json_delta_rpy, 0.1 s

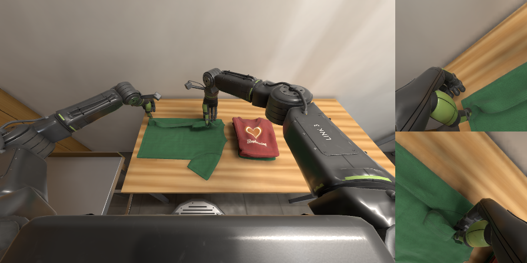R 529 -45 68, -67 0 -74, 74 1 -67, 0, tips 13 40 125, 22 51 126, 4 52 126, -13 47 121, -28 49 110. L 575 243 82, -7 0 -100, -100 -1 7, 34, tips 15 -22 124, 21 -71 125, 4 -71 125, -12 -72 122, -27 -73 109. Base. Head 0 55. Camera 97 1 599, 57 0 -82, 0 -100 0

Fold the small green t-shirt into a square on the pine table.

{"right": {"position": {"x": 1.2, "y": 0.5, "z": 0.7}, "rotation": {"roll": 0.3, "pitch": 0.8, "yaw": -0.2}}, "left": {"position": {"x": 0.2, "y": 0.4, "z": -0.2}, "grip": 0.36}}
